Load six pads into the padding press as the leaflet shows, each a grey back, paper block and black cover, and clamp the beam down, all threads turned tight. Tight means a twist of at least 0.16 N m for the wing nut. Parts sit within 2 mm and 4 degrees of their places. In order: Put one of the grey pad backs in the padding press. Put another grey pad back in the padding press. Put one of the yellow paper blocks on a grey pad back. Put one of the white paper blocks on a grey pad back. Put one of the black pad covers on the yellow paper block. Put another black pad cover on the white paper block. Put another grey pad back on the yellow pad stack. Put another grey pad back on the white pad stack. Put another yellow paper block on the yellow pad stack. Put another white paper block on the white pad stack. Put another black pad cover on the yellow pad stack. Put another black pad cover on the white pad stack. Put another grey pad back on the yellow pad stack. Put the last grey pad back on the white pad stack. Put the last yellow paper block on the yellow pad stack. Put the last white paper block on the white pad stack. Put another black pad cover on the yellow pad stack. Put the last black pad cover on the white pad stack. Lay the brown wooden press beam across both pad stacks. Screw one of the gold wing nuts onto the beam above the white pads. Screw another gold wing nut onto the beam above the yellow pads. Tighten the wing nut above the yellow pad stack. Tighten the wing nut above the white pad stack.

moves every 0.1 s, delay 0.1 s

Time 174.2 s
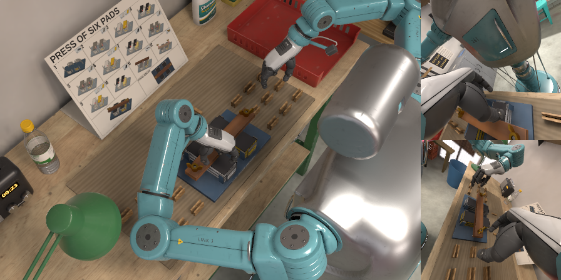C556 R549748470500600500409500459032t515514624i515579626m506543574e638710503 L510760411499600501400499491032t515486625i515421626m506456574e478736347

hold
hold
hold
hold
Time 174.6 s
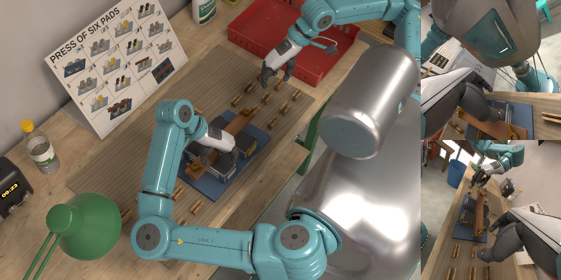C556 R549748470500600500409500459032t515514624i515579626m506543574e638710503 L510760411499600501400499491032t515486625i515421626m506456574e478736347

hold
hold
hold
hold
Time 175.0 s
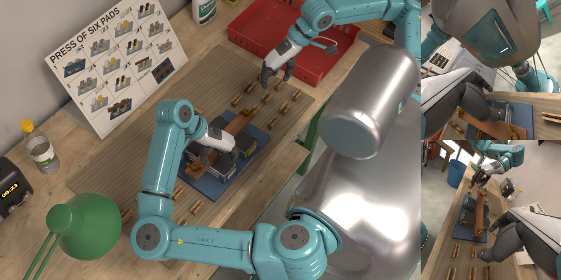C556 R549748470500600500409500459032t515514624i515579626m506543574e638710503 L510760411499600501400499491032t515486625i515421626m506456574e478736347

done
